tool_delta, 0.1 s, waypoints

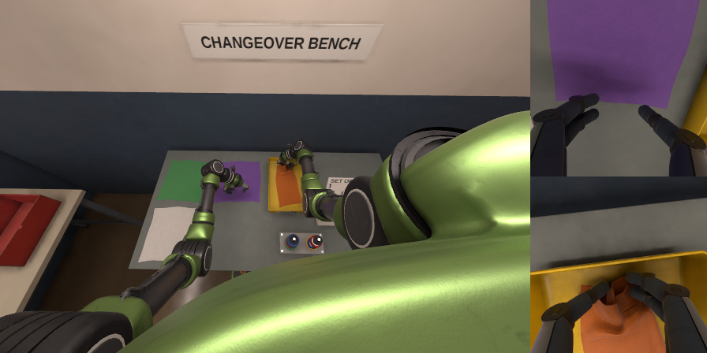R 133 935 578, 6 98 20, 100 -5 -5, 25, tips 0 -22 144, 12 18 146, -12 23 145. L -149 870 373, 0 100 0, 100 0 1, 54, tips 0 36 146, 12 -35 147, -12 -34 146. Base. Head -22 62. Camera 957, 0 88 47, 100 0 0

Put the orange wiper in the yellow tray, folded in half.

R502500492500500500502t500498501i500501501m500501501 L500501500500500500501t500500500i500500500m500500500 B500500500 E499500
